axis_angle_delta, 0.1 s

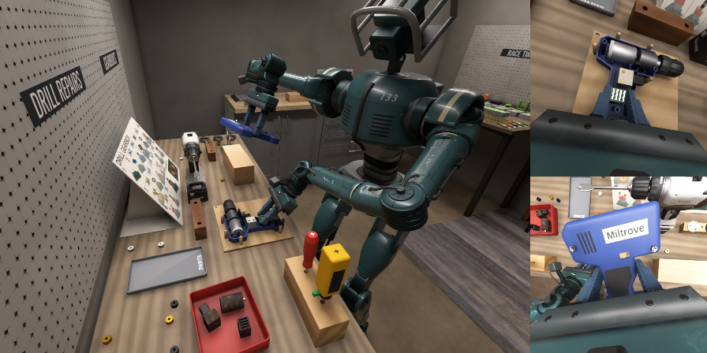R 405 -223 300, 41 0 -91, 0 -100 0, 57. L 453 -74 52, 58 -27 -77, -31 -95 10, 27. Base. Camera 844 474 592, -51 -70 -50, -82 57 3

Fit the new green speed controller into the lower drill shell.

right position: 0.0 0.0 0.0; gripper: 4.7
left position: 0.2 -0.1 -0.3; rotation: 0.94 0.34 0.06 4.2; gripper: 0.1
base: 0.0 0.0 0.0
